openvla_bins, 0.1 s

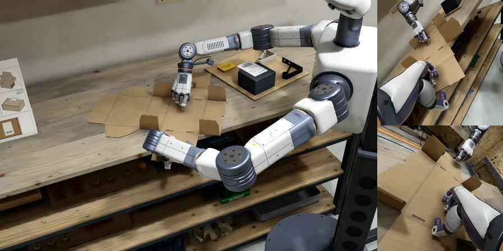R -9 -84 1957, 2 79 61, -20 60 -78, 30, tips 15 16 107, 16 79 108, 6 43 74, -10 40 66, -22 39 59. L -64 122 1687, 5 72 69, -13 69 -71, 29, tips 16 -16 107, 16 -78 108, 6 -44 75, -9 -40 66, -21 -39 60. Base. Camera 1121, -3 -79 -61

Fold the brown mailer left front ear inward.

128 128 128 128 128 128 82 128 128 128 128 128 128 128 128 128 128 128 128 128 128 128 129 126 130 128 128 128 77 128 128 128 128 128 128 128 128 128 128 128 128 128 128 128 128 128 128
